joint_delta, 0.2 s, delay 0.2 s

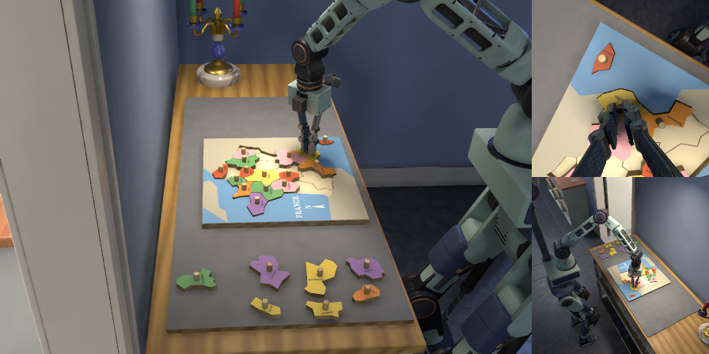R joints 11 50 -32 98 28 42 81, 441 -306 855, -7 -7 -100, -70 71 0, 10. Torso joints 386. Base. Camera 681 1034 1650, -8 -83 -55, -100 8 3

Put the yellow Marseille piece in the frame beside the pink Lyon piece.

R500500500500500500500513
